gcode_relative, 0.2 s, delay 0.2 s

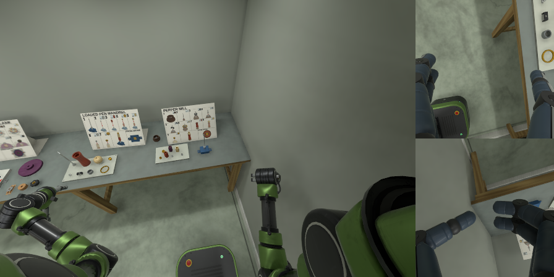R 436 -351 241, 43 5 -90, 13 98 12, 21, tips 0 -20 130, 12 18 131, -12 18 131. L 448 675 271, 16 35 -93, 97 -23 8, 126, tips 0 75 145, 12 -74 147, -12 -74 147. Base. Camera 106 -14 1037, 63 -9 -77, -15 -99 0

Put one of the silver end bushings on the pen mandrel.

T1 G91 G1 X1.0 Y0.8 Z0.2 A0.0 B0.0 C0.0 S21.5
T2 G91 G1 X0.9 Y1.1 Z-1.0
M100 (base) 17.6 27.4 0.1
